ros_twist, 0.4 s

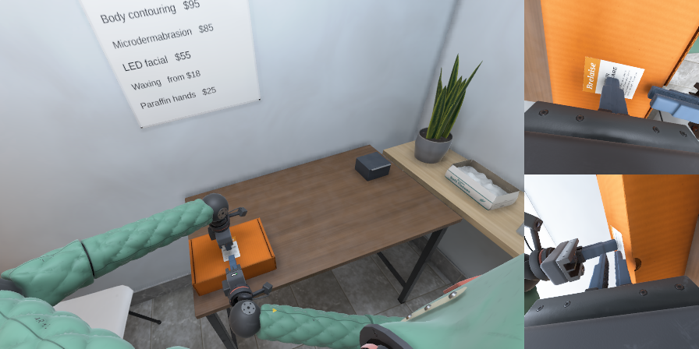R 593 247 111, 98 -8 -18, -18 1 -98, 12. L 664 245 99, -1 0 -100, -100 9 1, 0. Base. Camera 100 245 856, 74 -22 -64, -37 -92 -12

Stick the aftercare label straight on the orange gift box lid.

right_twist: {linear: {x: -0.001, y: 0.000, z: 0.001}, angular: {x: 0.00, y: 0.00, z: 0.00}}
right_gripper: {position: 0.012}
left_twist: {linear: {x: -0.055, y: 0.003, z: 0.008}, angular: {x: 0.00, y: 0.00, z: 0.00}}
left_gripper: {position: 0.000}
cmd_vel: {linear: {x: 0.000, y: 0.000}, angular: {z: 0.000}}
